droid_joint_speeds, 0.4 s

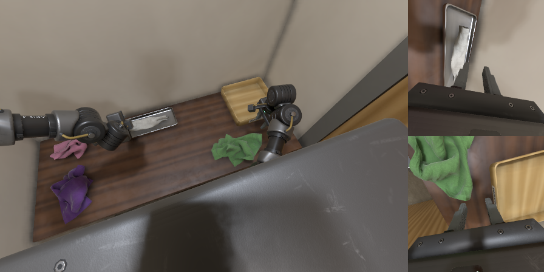R joints 12 -7 43 104 -32 -106 -101, 428 -412 126, 11 0 -99, 99 -1 11, 40. L joints 78 21 -126 97 -28 -58 59, 601 160 175, 72 -1 -70, 70 0 72, 30. Torso joints 943. Base. Camera 110 -22 819, 43 -16 -89, -34 -94 0

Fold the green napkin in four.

[-0.05, -0.05, -0.08, 0.07, 0.00, -0.03, 0.08, 0.70, 0.00, 0.00, 0.00, 0.01, 0.01, 0.00, 0.00, 0.73, 0.000, 0.000, 0.000, 0.000]
